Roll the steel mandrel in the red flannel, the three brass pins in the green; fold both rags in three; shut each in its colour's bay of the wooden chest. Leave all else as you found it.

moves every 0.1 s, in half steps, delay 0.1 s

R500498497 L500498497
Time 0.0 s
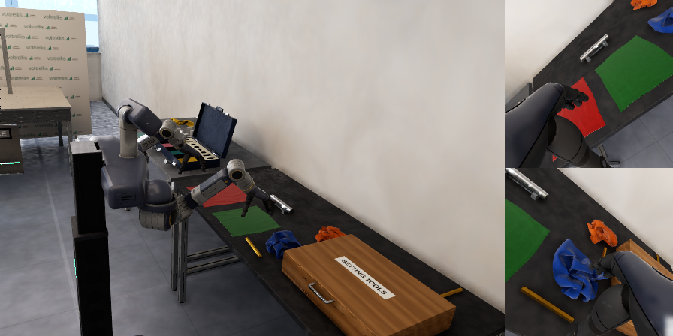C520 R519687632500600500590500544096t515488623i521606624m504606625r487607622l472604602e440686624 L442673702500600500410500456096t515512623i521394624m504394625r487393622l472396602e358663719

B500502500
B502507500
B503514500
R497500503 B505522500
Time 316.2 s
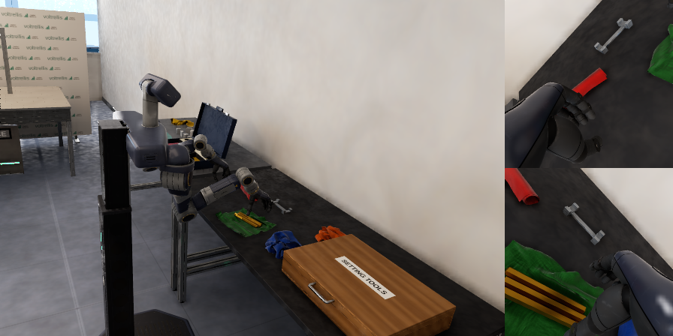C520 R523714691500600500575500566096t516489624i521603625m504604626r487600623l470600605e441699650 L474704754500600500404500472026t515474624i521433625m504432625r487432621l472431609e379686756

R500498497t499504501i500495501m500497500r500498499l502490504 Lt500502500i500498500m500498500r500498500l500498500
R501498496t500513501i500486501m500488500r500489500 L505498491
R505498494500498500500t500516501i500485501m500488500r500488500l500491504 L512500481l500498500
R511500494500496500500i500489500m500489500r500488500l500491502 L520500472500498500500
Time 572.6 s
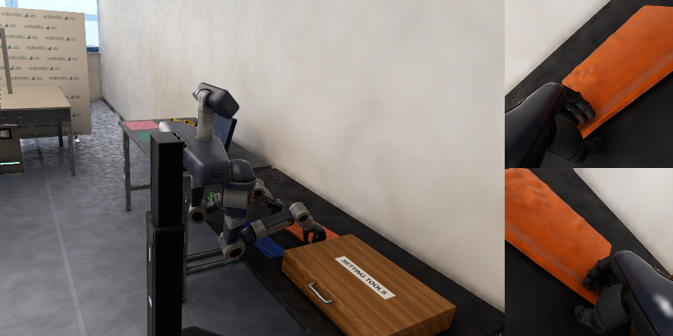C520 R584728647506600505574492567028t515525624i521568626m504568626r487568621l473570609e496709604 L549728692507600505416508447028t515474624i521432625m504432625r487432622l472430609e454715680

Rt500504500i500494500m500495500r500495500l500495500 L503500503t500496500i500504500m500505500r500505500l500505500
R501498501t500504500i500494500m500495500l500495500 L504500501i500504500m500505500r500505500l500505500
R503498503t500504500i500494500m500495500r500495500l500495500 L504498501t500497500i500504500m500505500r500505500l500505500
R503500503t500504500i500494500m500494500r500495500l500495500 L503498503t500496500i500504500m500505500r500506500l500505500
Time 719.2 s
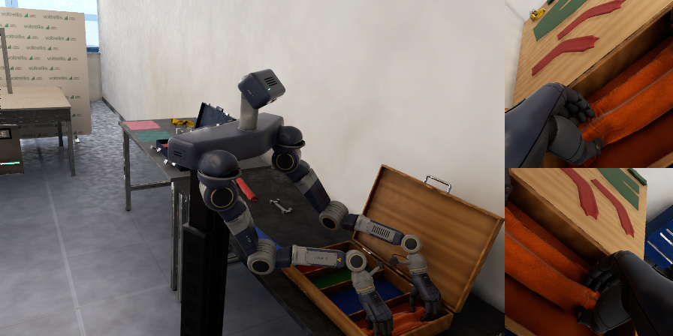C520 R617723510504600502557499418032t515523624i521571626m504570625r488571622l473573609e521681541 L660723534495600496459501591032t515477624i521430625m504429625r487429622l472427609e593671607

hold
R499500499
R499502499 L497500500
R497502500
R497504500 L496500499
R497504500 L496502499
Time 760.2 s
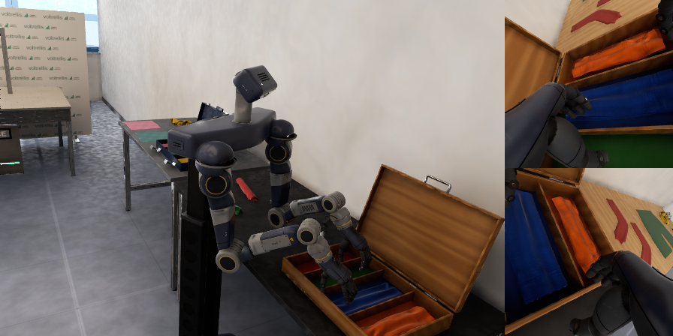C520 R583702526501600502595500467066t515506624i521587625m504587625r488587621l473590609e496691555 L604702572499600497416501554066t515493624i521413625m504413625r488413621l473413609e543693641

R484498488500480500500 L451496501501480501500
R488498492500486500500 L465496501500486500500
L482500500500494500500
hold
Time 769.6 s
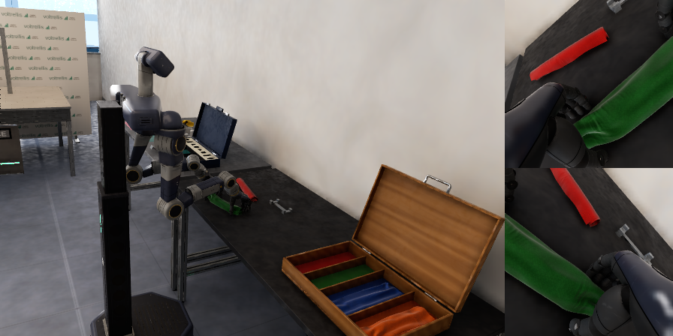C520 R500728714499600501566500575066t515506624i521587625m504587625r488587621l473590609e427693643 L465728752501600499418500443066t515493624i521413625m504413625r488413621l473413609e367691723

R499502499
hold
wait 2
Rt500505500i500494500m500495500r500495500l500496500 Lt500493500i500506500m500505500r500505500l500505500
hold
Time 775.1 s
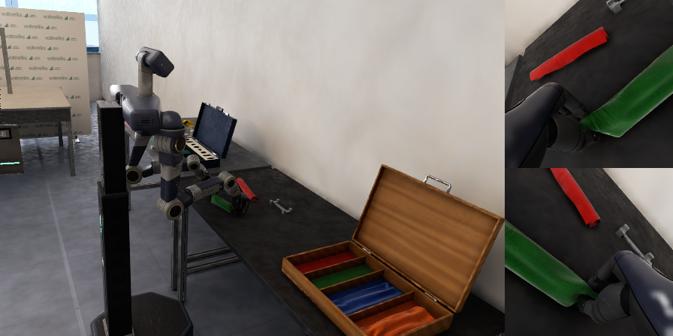C520 R500728714499600502566500575001t515534625i521551626m504551626r488547622l473549609e427693643 L465728751501600499418500443001t516465626i521448626m503450626r488453622l473452609e367691723

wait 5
R499494499 L497496500
R499488499 L497488500
R500482500 L499482499
R500480500 L499480499
R499478499 L497482500
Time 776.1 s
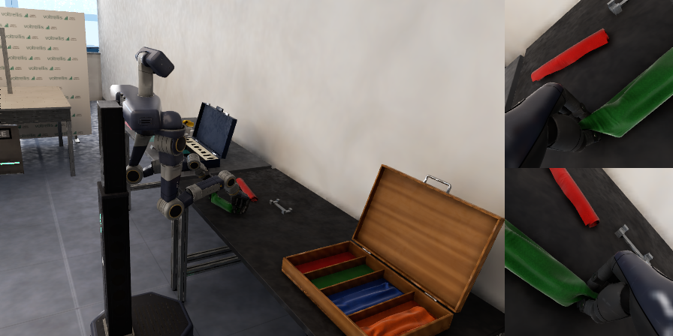C520 R500726714499600501566500575001t515534625i521551626m504551626r488547622l473549609e427693644 L465726751501600499418500443001t516465626i521448626m503450626r488453622l473452609e367691723

R499478499 L499482501
R499480499 L497480500
R500480497 L497480500
R500480497 L499480499
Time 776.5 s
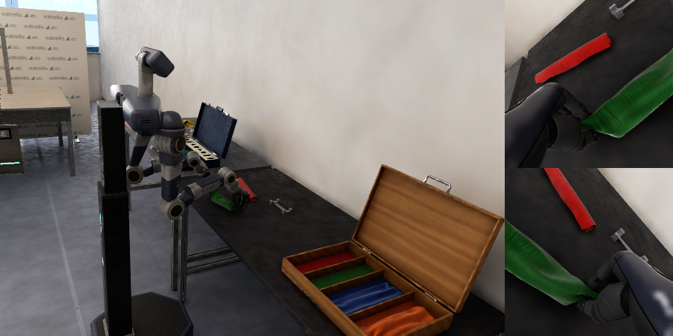C520 R499722714499600501566500575001t515534625i521551626m504551626r488547622l473549609e428693645 L465722751501600499418500443001t516465626i521448626m503450626r488453622l473452609e368691724

R499480499 L499480499
R499480499 L497480500
R500480500 L497482500
R499488499 L499488499
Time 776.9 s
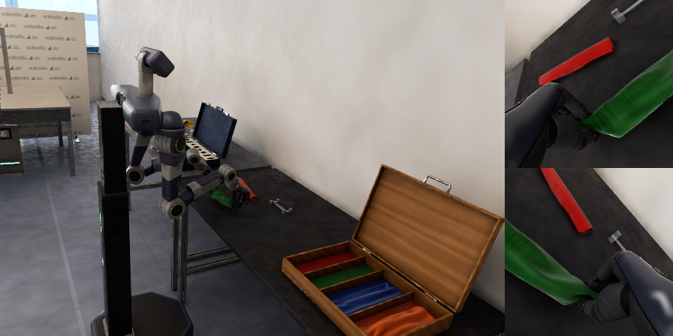C520 R500718714499600502566500575001t515534625i521551626m504551626r488547622l473549609e429693646 L465718751501600499418500443001t516465626i521448626m503450626r488453622l473452609e369691726

R499494499 L497494500
hold
hold
hold
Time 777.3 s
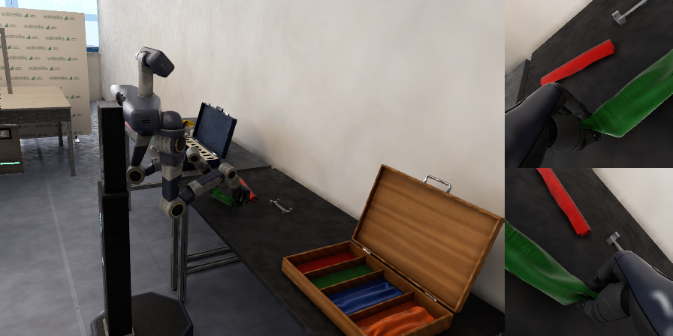C520 R500717714499600501566500575001t515534625i521551626m504551626r488547622l473549609e429693646 L465717751501600499418500443001t516465626i521448626m503450626r488453622l473452609e369692726

L499498499
hold
hold
R497496497 L497494500
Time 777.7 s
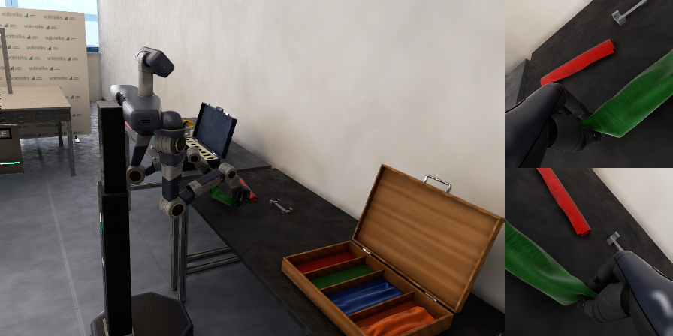C520 R500717714499600501566500575001t515534625i521551626m504551626r488547622l473549609e429693646 L465718751501600499418500443001t516465626i521448626m503450626r488453622l473452609e369692726

R498486496 L497484500
R500474497 L500474500500502500500
R501460499500502500500 L501462501500504500500
R499454499500506500500 L504454504500504500500
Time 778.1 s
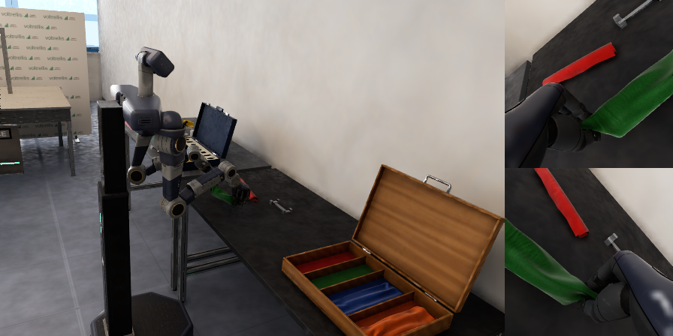C520 R500713714499600501567500575001t515534625i521551626m504551626r488547622l473549609e430692648 L466713752501600499417500444001t516465626i521448626m503450626r488453622l473452609e372692728

R499458499500508500500 L507458507500508500500
R499468499500510500500 L509468508500510500500
R497474500500512500500 L511476512500512500500
R494480500500514500500 L514480515500516500500
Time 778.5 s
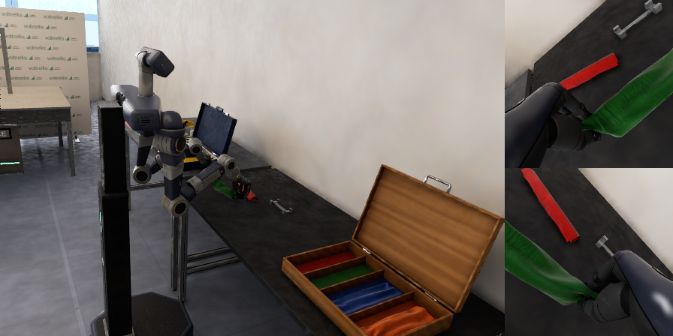C520 R500706714499600502572500569001t515534625i521551626m504551626r488547622l473549609e431692651 L468706754501600499413500450001t516465626i521448626m503450626r488453622l473452609e377693733

R493484502500516500500 L517482520500518500500
R493484505500516500500 L518484524500516500500
R493484505500516500500 L520486523500516500500
R493486502500518500500 L520486523500518500500
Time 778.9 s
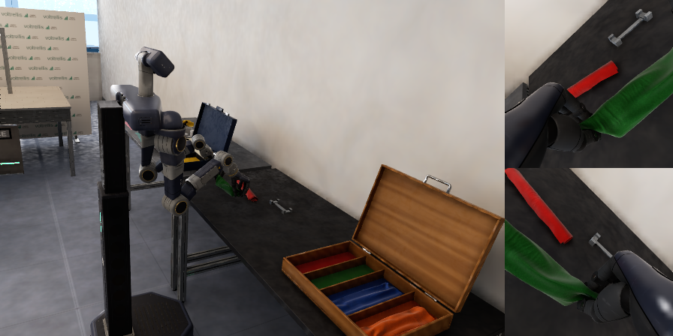C520 R499703715499600502579499561001t515534625i521551626m504551626r488547622l473549609e431692651 L472703758500600499408500460001t516465626i521448626m503450626r488453622l473452609e382693738

R492486503500518500500 L520486523500518500500
R492484503500516500500 L520484520500516497500
R492482503500516500500 L518484519500516497500
R492482503500516500500 L519482517500516500500
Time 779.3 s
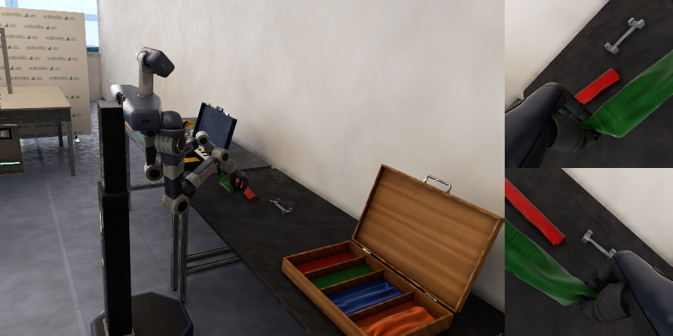C520 R497700717500600502587499548001t515534625i521551626m504551626r488547622l473549609e431691654 L477700763501600499403501474001t516465626i521448626m503450626r488453622l473452609e388692745

R493484505500516500500 L519482517500516500500
R493484505500516500500 L519484517500518500500
R492484506500516500500 L519484517500518500500
R492484506500516500500 L518482516500516500500
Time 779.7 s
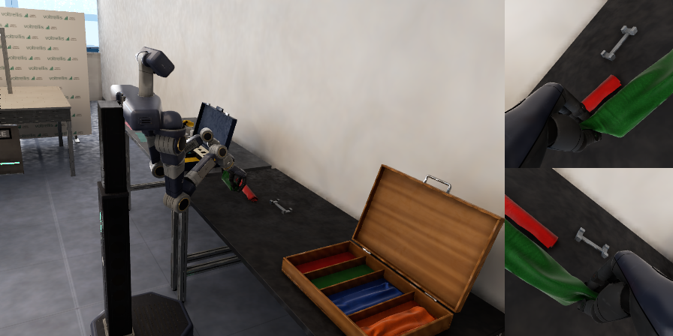C520 R496697718500600502593499537001t514534625i521551626m504551626r488547622l473549609e432691657 L482697767500600499401500487000t517465626i521448626m503450626r488453622l473452609e394690752

R493486505499512501500 L515486513500512500500
R493490502499508501500 L512490508499508499500
R496492499500506500500 L506492502
R497496497 L500494500501502499500
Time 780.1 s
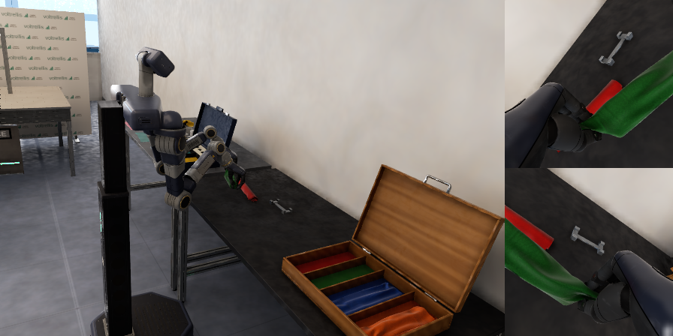C520 R495695719500600502595500530001t514534625i521551626m504551626r488547622l473549609e432690659 L485695769500600498400500494000t517465626i521448626m503451626r488453622l473452609e397688756

hold
hold
hold
B501500499
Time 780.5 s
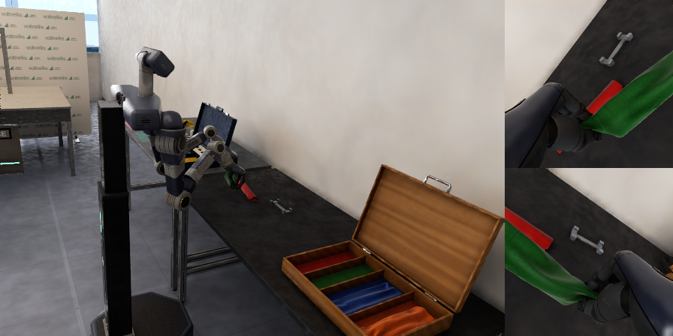C520 R495695719500600502596500530001t514534625i521551626m504551626r488547622l473549609e432690660 L485695769500600499400500494000t517465626i521448626m503451626r488453622l473452609e397688756

B507497489
L499498499 B518491472
B529486456
B534484448
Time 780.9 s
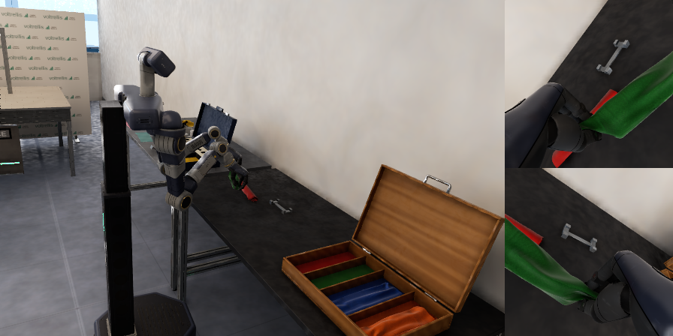C520 R504695711501600502597499522001t514534625i521550626m504551626r488547622l473549609e439690656 L498695761501600498400501502000t517465626i521448626m503451626r488453622l473452609e411688755

B532485450
B524489463
B511495482
B502499495
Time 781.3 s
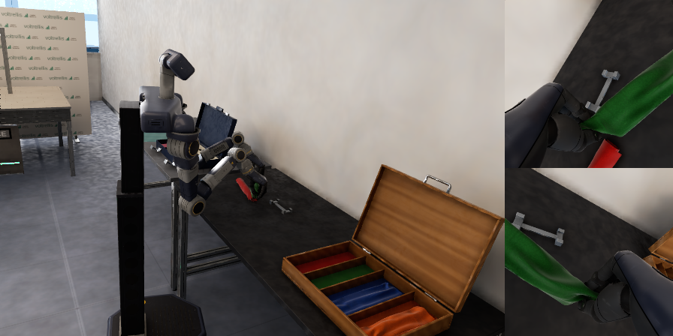C520 R522696696499600502599501511001t514535625i521550626m504551626r488547622l473549609e447690650 L522696747499600499401499513000t517464626i521448626m503451626r488453622l473452609e431688751

B499500499
B501499498
B503499496
B505498494
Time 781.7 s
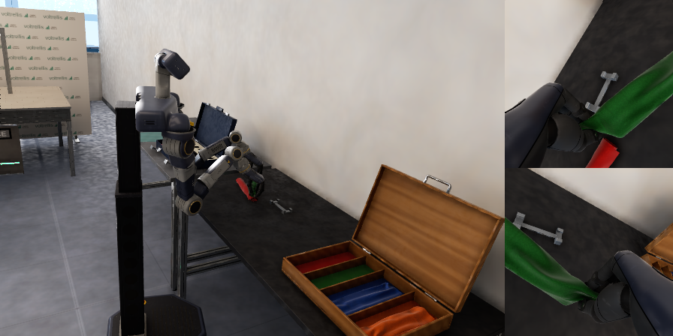C520 R520695697500600502599499511001t514535625i521550626m504551626r488547622l473549609e448690650 L520695747501600498401501514000t517464626i521448626m503451626r488453622l473452609e432688751

B505498492
B506497491
B506497490
B507497489
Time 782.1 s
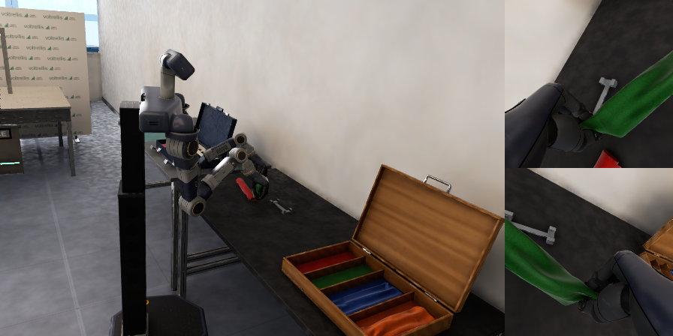C520 R524695693500600502600500508001t514535625i521550626m504551626r488547622l473549609e450690648 L525695743500600499401500517000t517464626i521448626m503451626r488453622l473452609e437688750

B508497488
B508497488
B509496487
B509496486
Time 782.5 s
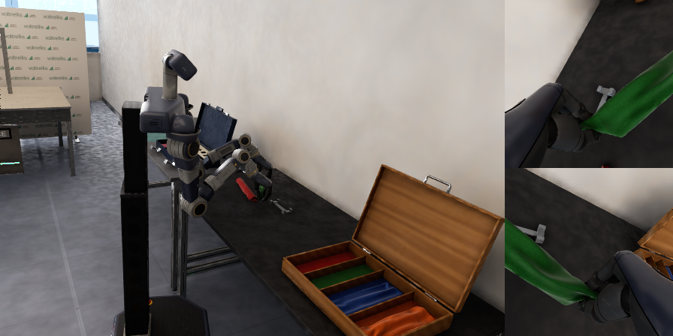C520 R529695688500600502600500504001t514535625i521550626m504551626r488547622l473549609e452690646 L532695738500600498402500520000t517464626i521448626m503451626r488453622l473452609e444688748

B509496485
B509496485
B510495485
B510496485
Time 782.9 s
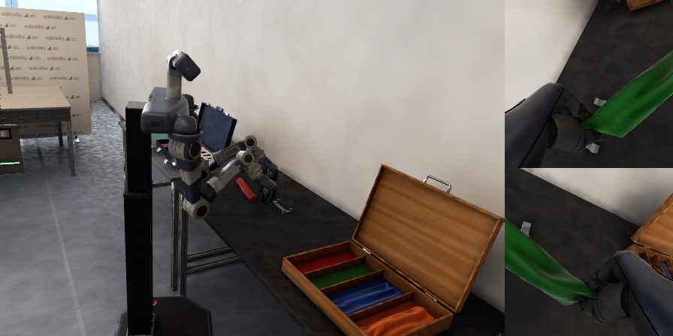C520 R533695681500600502600500499001t513535625i521550626m504551626r488547622l473549609e455690643 L539695731500600499403500525000t518464626i521448626m503451626r488453622l473452609e451688745

B510496486
B509496486
B509496486
B509496486
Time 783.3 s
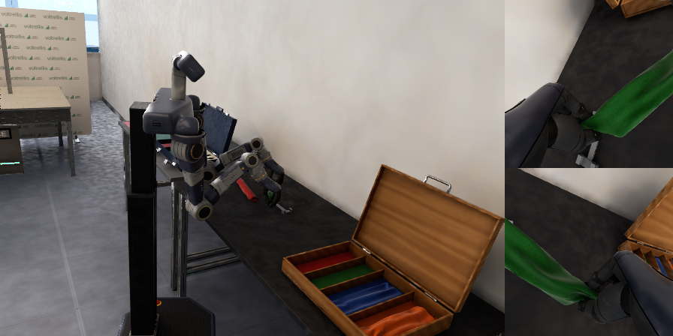C520 R538695675500600502600500495001t513535625i521550626m504551626r488547622l473549609e458690640 L546695724500600499404500529000t518464626i521448626m503451626r488453622l473452609e459688743

B508496487
B508496488
B507497489
B507497490
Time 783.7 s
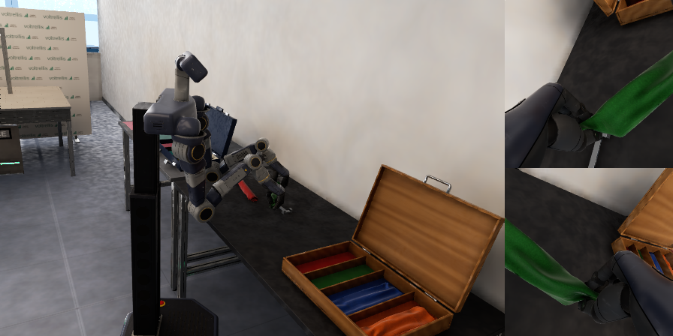C520 R542695669500600502600500491001t513535625i521550626m504551626r488547622l473549609e461690637 L551695718500600499405500533000t518464626i521448626m503451626r488453622l473452609e465688740

B506498491
B505498492
B504498493
B503498495
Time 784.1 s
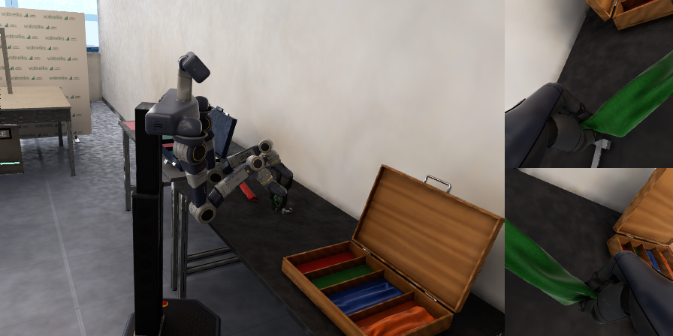C520 R544695665500600502599500489001t513535625i521550626m504551626r488547622l473549609e462690636 L555695714500600499406500535000t518464626i521448626m503451626r488453622l473452609e469688738

B502499496
hold
hold
B501500500
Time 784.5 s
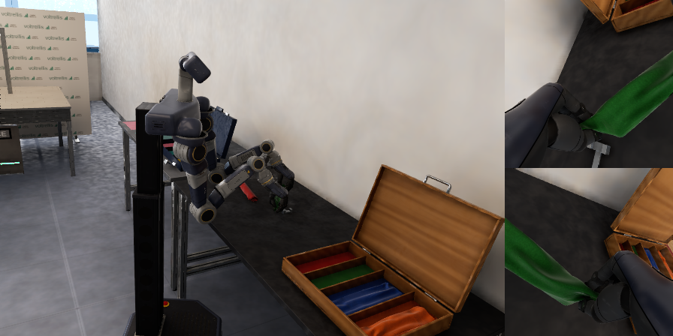C520 R544695664500600502599500488001t513535625i521550626m504551626r488547622l473549609e462690635 L555695713500600499407500536000t518464626i521448626m503451626r488453622l473452609e470688737

B501500499
hold
B501499498
B502499497
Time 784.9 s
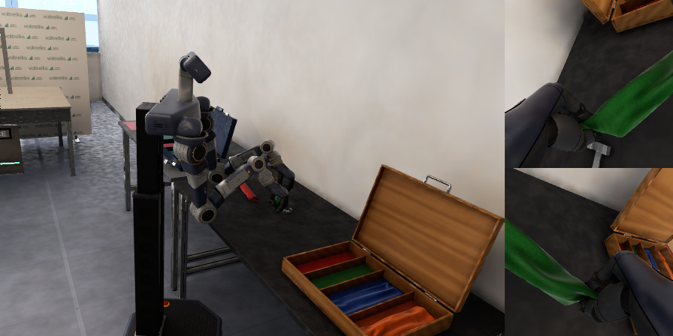C520 R545695663500600502599500487001t513535625i521550626m504551626r488547622l473549609e463690635 L556695713500600498407500536000t518464626i521448626m503451626r488453622l473452609e471688737

B502499497
B502499497
B503499496
B503499496
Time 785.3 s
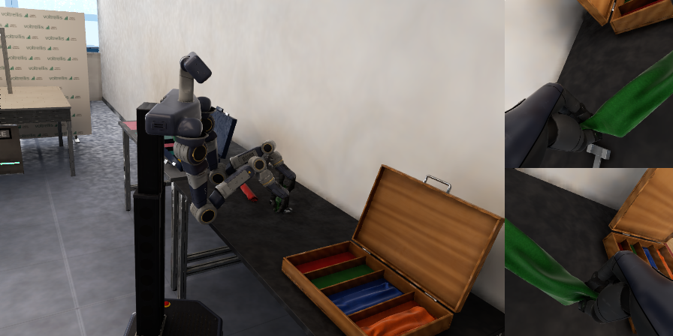C520 R546695662501600502599500486001t513535625i521550626m504551626r488547622l473549609e463690634 L557695711500600499407500537000t518464626i521448626m503451626r488453622l473452609e472688736

B503499496
B503499495
B503498494
B504498494
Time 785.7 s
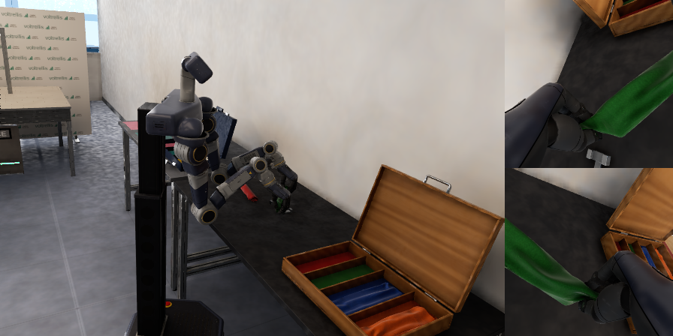C520 R547695659501600502599500485001t513535625i521550626m504551626r488547622l473549609e464690633 L559695708500600498408500538000t518464626i521448626m503451626r488453622l473452609e475688735

B504498494
B504498494
B504498494
B505499493
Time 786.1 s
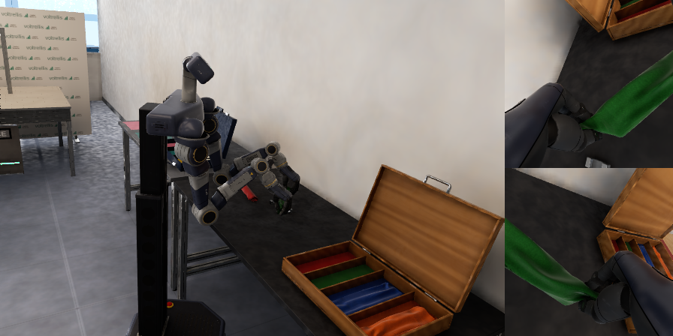C520 R548695656501600502599500483001t513535625i521550626m504551626r488547622l473549609e465690631 L562695705500600499408500540000t518464626i521448626m503451626r488453622l473452609e478688733

B505498493
B504498493
B504498493
B505498492
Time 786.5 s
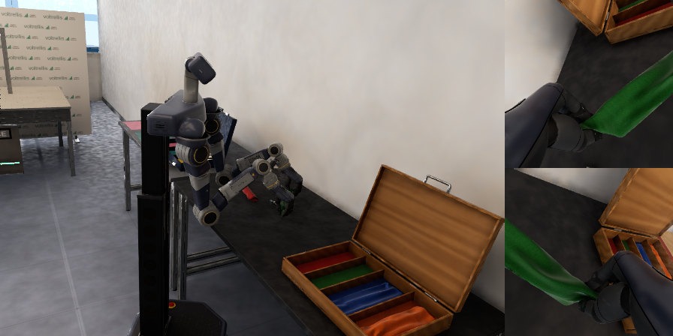C520 R550695653501600502598500481001t513535625i521550626m504551626r488547622l473549609e466690630 L565695701500600499409500542000t518464626i521448626m503451626r488453622l473452609e481688731

B505498492
B505498492
B505498493
B505498493
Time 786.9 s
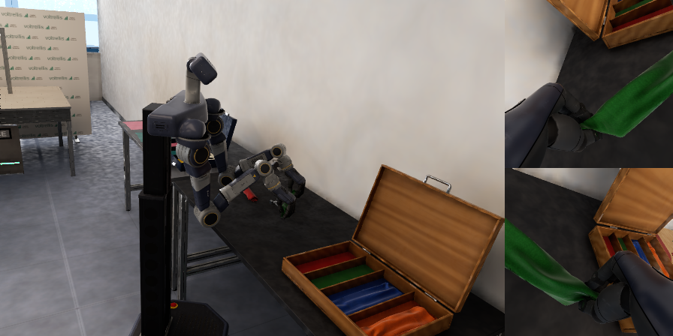C520 R552695649501600502598500479001t513535625i521550626m504551626r488547622l473549609e468690628 L568695697500600499410500544000t518464626i521448626m503451626r488453622l473452609e485688729

B505498492
B505498492
B505498493
B505498493
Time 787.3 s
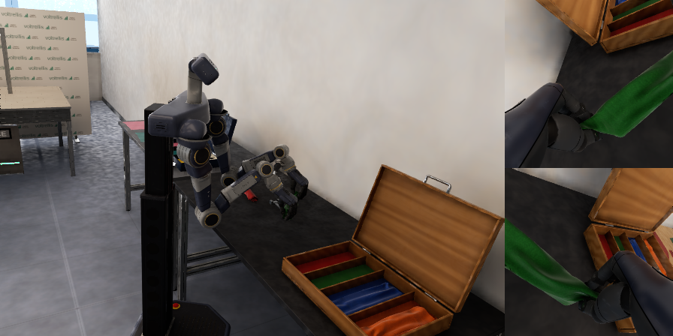C520 R554695645501600502597500476001t513535625i521550626m504551626r488547622l473549609e469690626 L570695693500600499411500546000t518464626i521448626m503451626r488453622l473452609e488688727

B504498493
B504498493
B504498494
B504498494
